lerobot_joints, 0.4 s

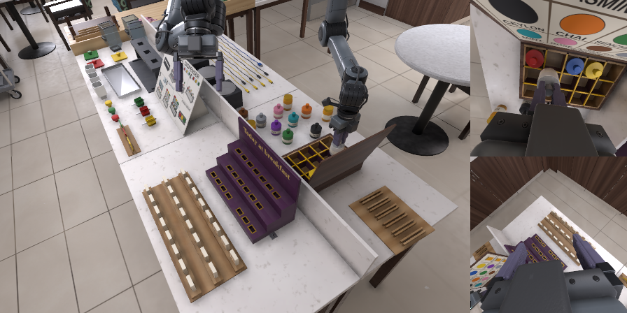R joints 30 20 -37 117 57 -101 -16, 571 -180 508, 65 0 -76, 0 -100 0, 94. L joints -6 0 8 94 -22 -89 48, 392 269 148, 0 0 -100, 56 -83 0, 16. Torso joints 776. Base. Camera 1192 -8 922, -67 -10 -73, -8 99 -6
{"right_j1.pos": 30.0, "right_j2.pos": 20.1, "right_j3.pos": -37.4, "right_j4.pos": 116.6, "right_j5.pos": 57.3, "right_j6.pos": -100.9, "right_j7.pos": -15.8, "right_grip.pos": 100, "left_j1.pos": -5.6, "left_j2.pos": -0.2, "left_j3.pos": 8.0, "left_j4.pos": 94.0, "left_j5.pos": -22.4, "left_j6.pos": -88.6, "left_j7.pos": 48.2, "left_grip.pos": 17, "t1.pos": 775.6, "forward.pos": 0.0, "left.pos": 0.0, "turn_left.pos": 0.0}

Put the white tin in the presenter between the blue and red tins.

{"right_j1.pos": 30.0, "right_j2.pos": 20.1, "right_j3.pos": -37.3, "right_j4.pos": 116.6, "right_j5.pos": 57.3, "right_j6.pos": -101.0, "right_j7.pos": -15.9, "right_grip.pos": 100, "left_j1.pos": 0.2, "left_j2.pos": 1.8, "left_j3.pos": 6.9, "left_j4.pos": 85.2, "left_j5.pos": -21.0, "left_j6.pos": -85.3, "left_j7.pos": 47.8, "left_grip.pos": 0, "t1.pos": 775.7, "forward.pos": 0.0, "left.pos": 0.0, "turn_left.pos": 0.0}
